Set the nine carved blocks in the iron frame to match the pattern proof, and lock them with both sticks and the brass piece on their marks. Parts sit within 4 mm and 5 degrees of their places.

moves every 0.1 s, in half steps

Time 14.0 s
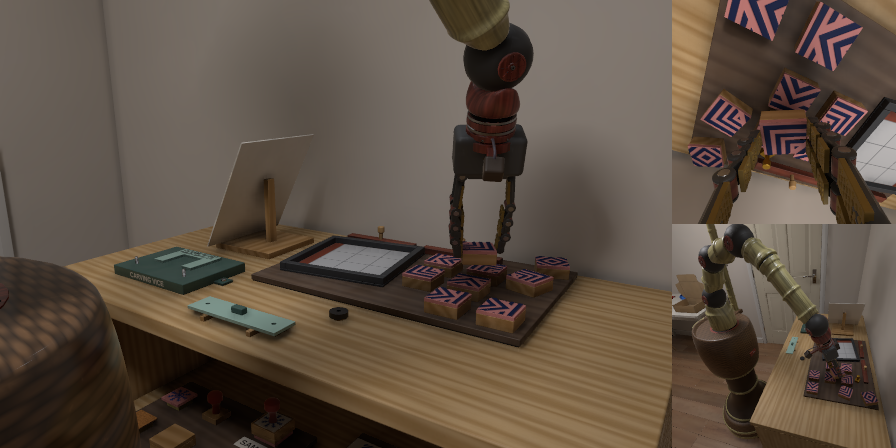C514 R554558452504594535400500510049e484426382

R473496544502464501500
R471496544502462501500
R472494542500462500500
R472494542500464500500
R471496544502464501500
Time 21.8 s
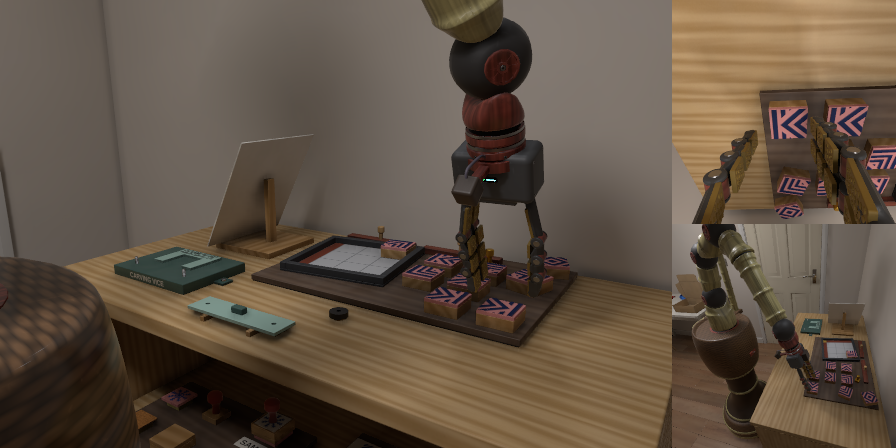C514 R554561417519595526418500558060e479416368

hold
hold
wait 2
R496498501
hold
hold
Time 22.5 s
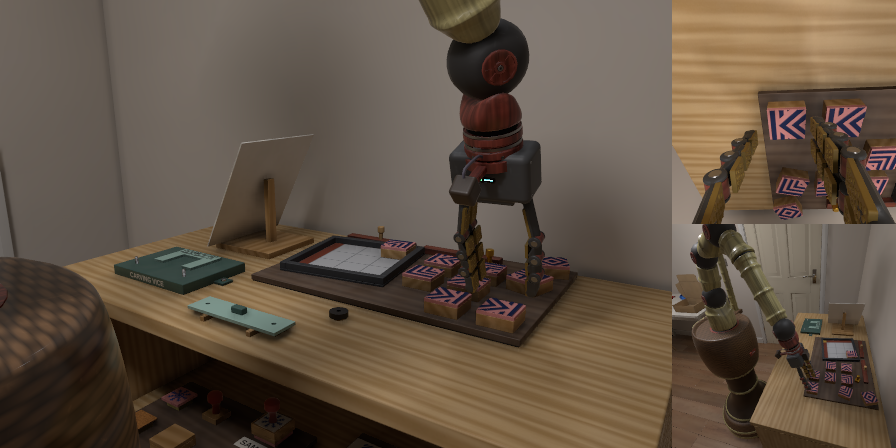C514 R553561417519595526418500558060e479416368

hold
R497512503
R496528507
R498534508
R502526507
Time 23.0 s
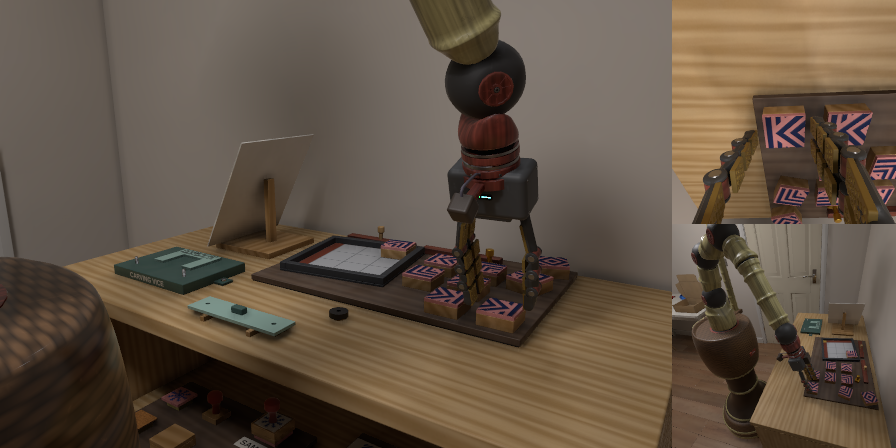C514 R553567418519595526419500558060e481419370

R501518504
R499510502500500500484
R500502500
hold
R498498499
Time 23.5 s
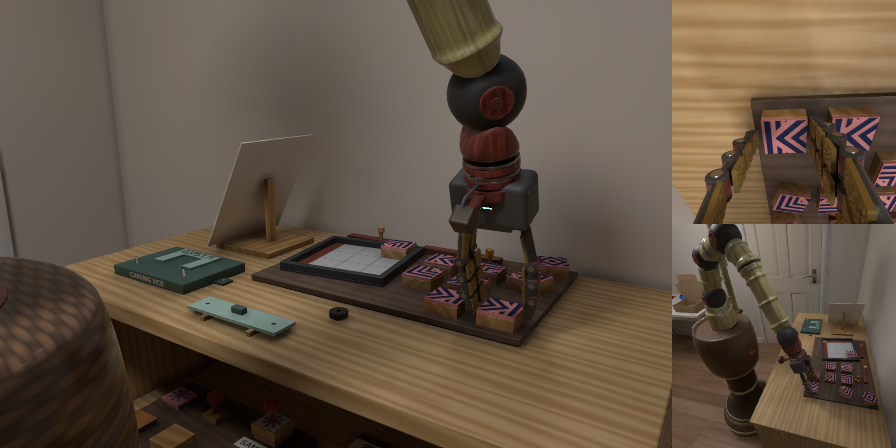C514 R554569419519595526419500558055e483422371

hold
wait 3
R498496499500500500494
hold
hold
R496472501
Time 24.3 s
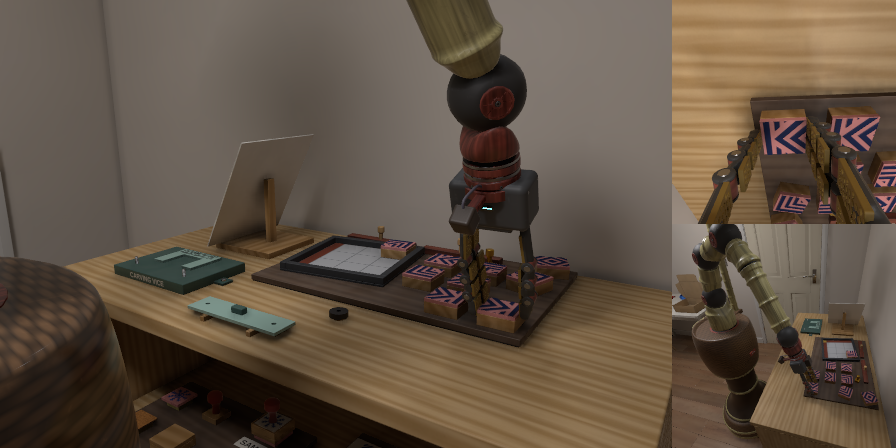C514 R554569419519595526419500558049e483422371

R493448509
R480440536500498500500
R463452566500496500500
R454466589500494500500
R450478596502494501500
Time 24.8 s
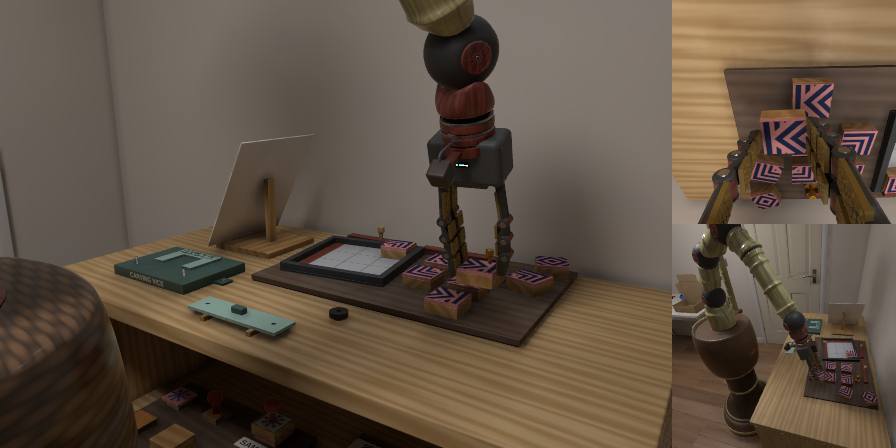C514 R547558432518595526417500556049e475415375

R450486596502494501500
R451488594502494501500
R451492594502494501500
R451494594502494501500
R451498594502494501500
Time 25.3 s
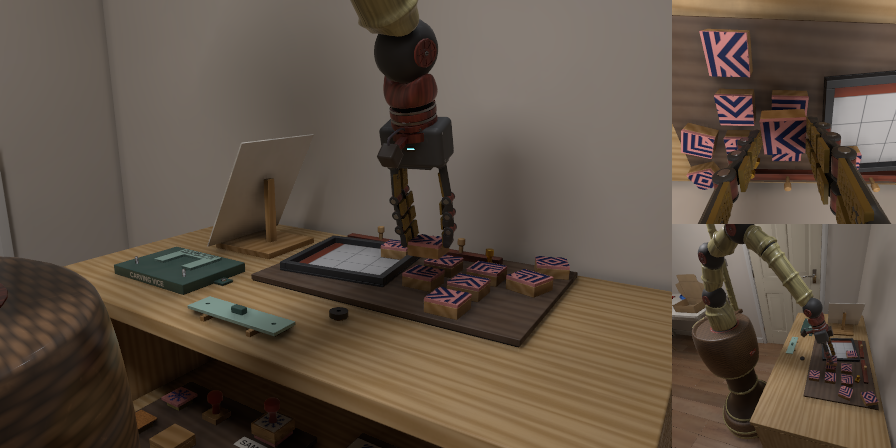C514 R534556458517595527414500552049e469416388

R453502595502494501500
R454508591502494501500
R456512581
R470516556502496501500
R484518529
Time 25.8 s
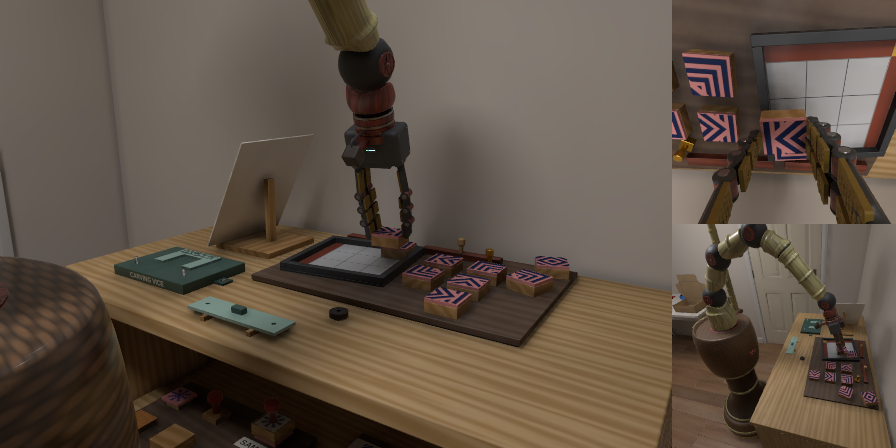C514 R523560481516595527412501548049e466422400

R494512507
hold
hold
hold
hold
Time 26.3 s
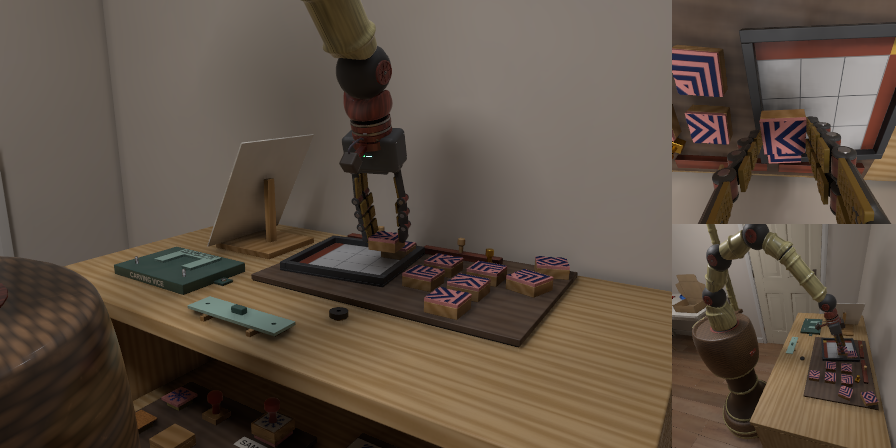C514 R522562482515595528412500547049e466423402

hold
R503496497
hold
hold
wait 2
R497500497
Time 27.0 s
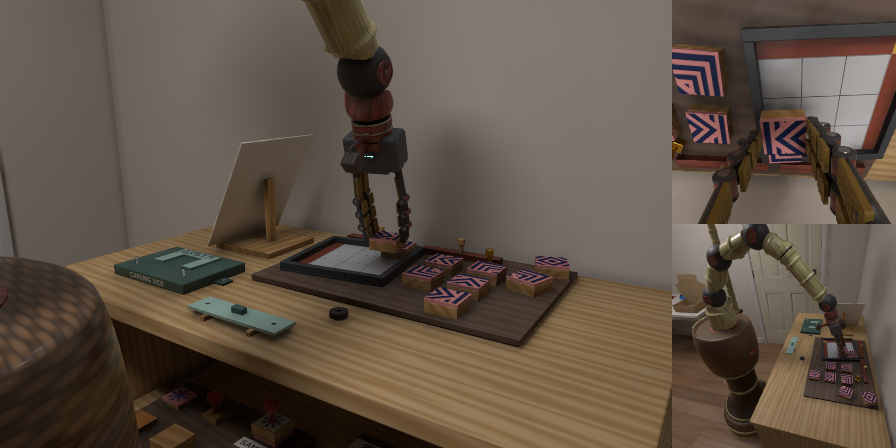C514 R523562482515595528412500547049e466423402

R497504497
R497508495
R499506496
R499506496
R501506498
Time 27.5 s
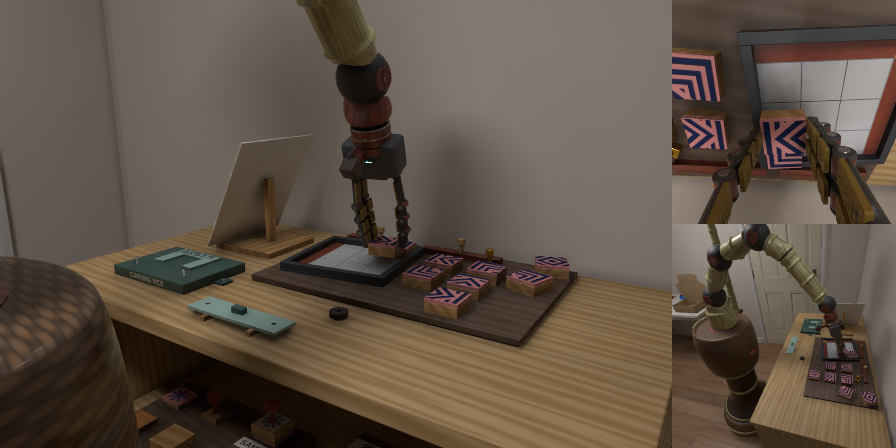C514 R522564482515595528412500547049e466425402

R501506498
R501506498
R501506498
R501506496
R501504496
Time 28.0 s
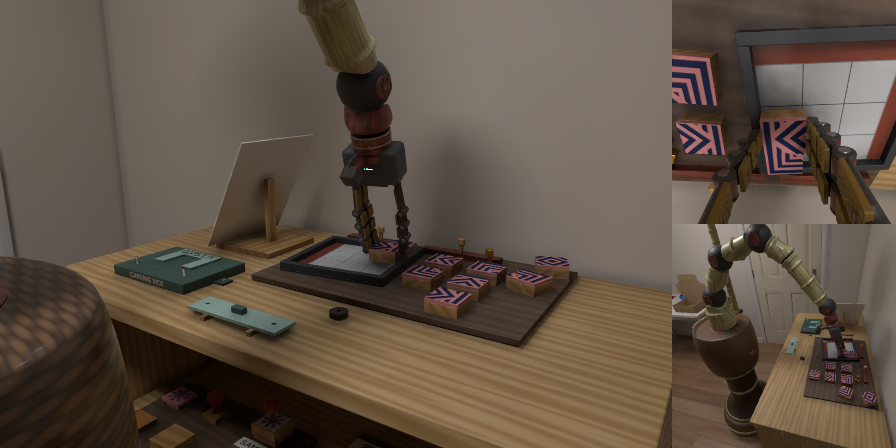C514 R522567482515595528412500547049e467426403

R503506497
R502504499
R502504499500502500511
hold
R501500498
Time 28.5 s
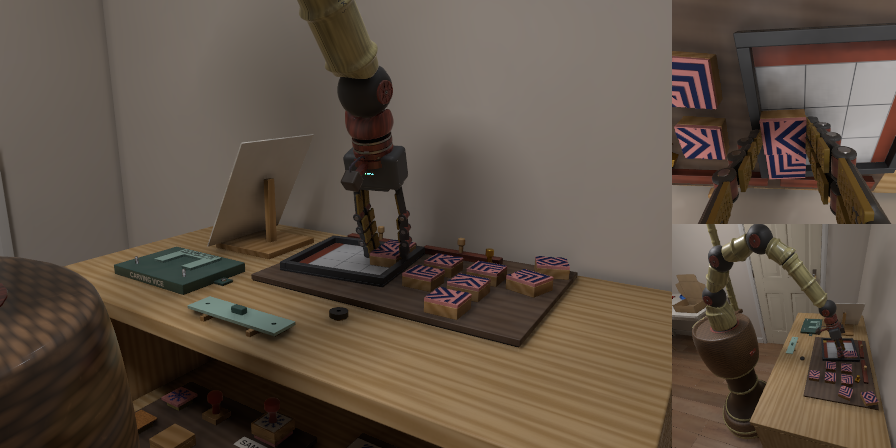C514 R523568482515595528412500548049e468428404

hold
hold
R501498498
hold
hold
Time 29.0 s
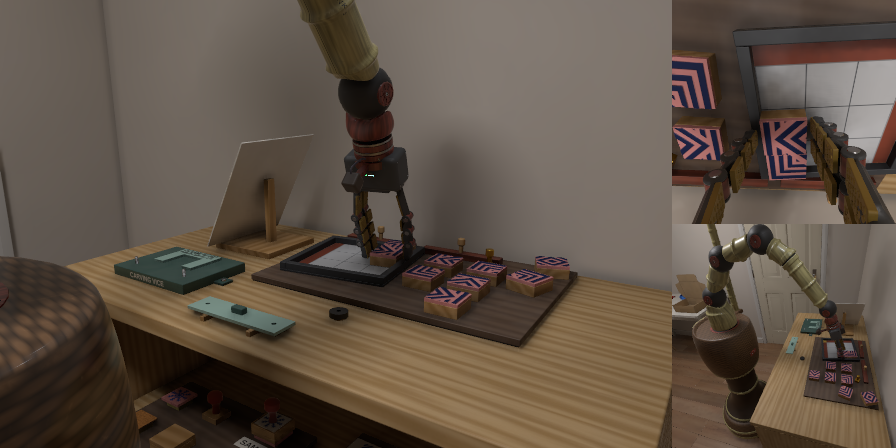C514 R523569482515595528412500548060e468428404

hold
hold
R502474494
R508452486
R524444459502502499500
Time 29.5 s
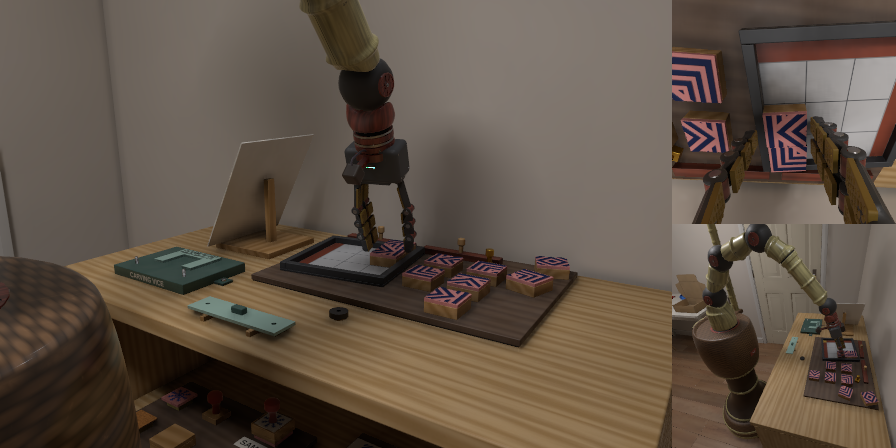C514 R524564481515595528412500548060e467425402

R541454428502506499500
R554468413500508500500
R557480410500508500500
R555492409500508500500
R555494409501508498500
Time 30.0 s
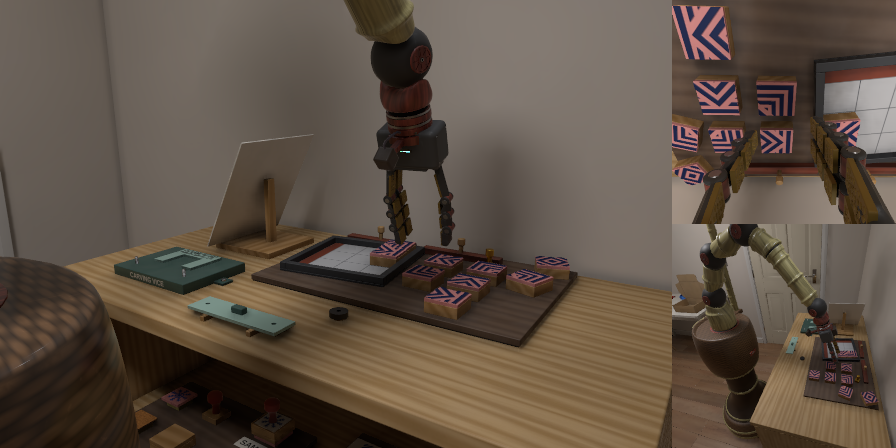C514 R537557460518594529416500553060e471418389

R552500411500508500500
R548506418500508500500
R537514444
R521518471
R507512490499502498500
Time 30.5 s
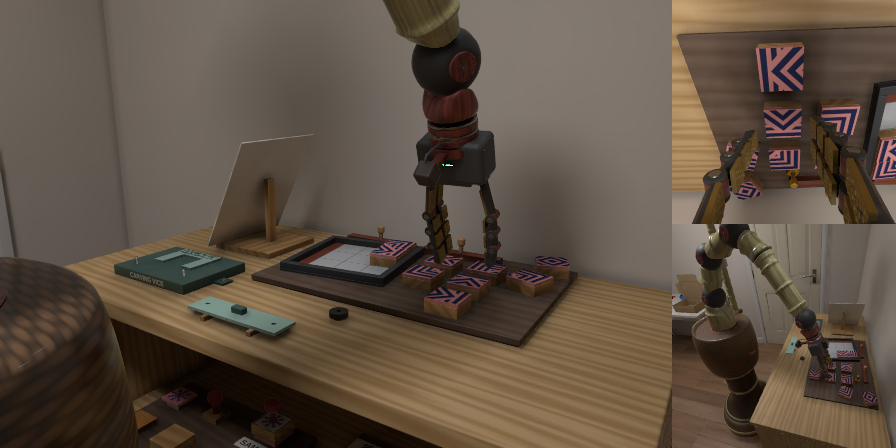C514 R548560443519594528418499558060e477419381

hold
hold
R496496499500500500500
hold
R500500500
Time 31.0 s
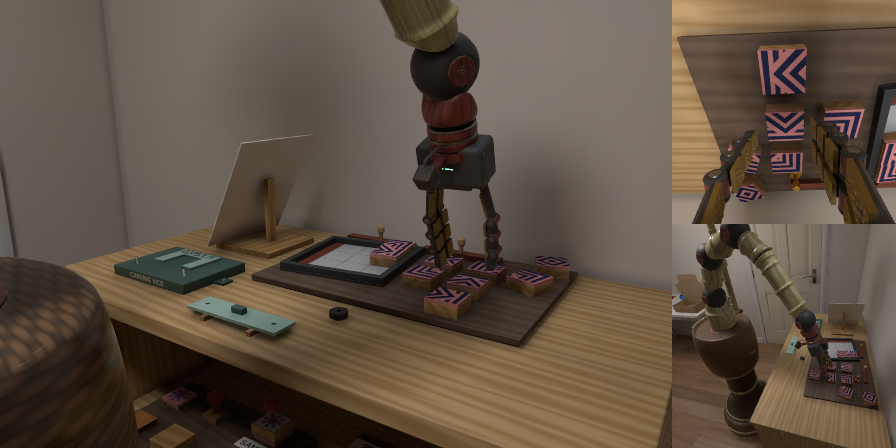C514 R548561443520594528419500558060e477419381

R501512504
R502528509
R503534511
R504528509
R503518503
